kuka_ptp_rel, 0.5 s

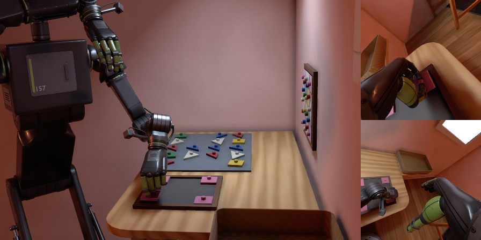R joints 118 6 -81 97 -99 99 -90, 420 75 1197, 0 0 -100, 100 0 0, 96, tips 15 -12 123, 21 106 124, 4 106 125, -13 107 122, -28 104 102. L joints 24 17 -20 93 39 -75 -23, 511 129 807, 0 1 -100, -70 71 1, 2, tips 18 -33 106, 18 -57 108, 7 -44 63, -10 -43 56, -22 -42 51. Torso joints 440. Base. Camera 1556 -438 1311, -81 54 -23, 56 83 -6

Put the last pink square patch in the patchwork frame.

L: PTP_REL {A1 -0.51, A2 -0.45, A3 -0.44, A4 -1.35, A5 -0.45, A6 1.64, A7 -0.61}
L: GRIP(0.0)
